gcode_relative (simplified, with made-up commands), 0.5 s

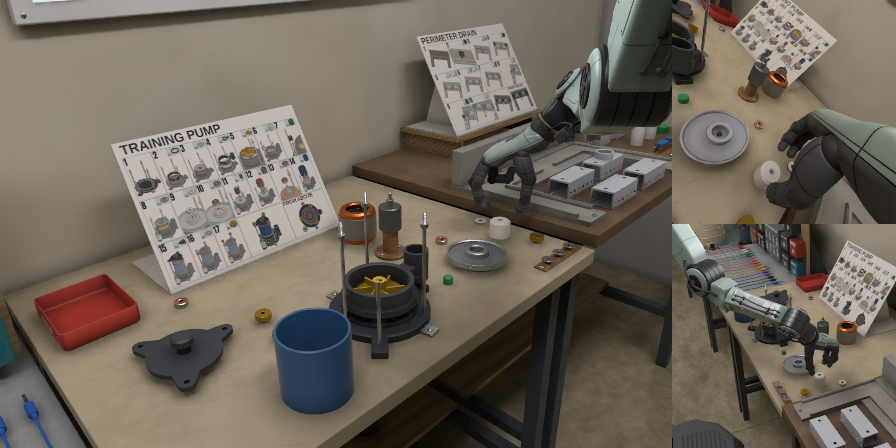R 559 -340 78, 0 1 -100, 88 48 0, 53, tips 19 20 149, 31 92 150, 8 92 149, -14 48 80. Base. Camera -148 509 516, 78 -48 -40, -55 -83 -6

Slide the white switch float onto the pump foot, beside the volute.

G91 G1 X-0.5 Y1.1 Z-34.6 A0.0 B0.0 C0.0 S52.8
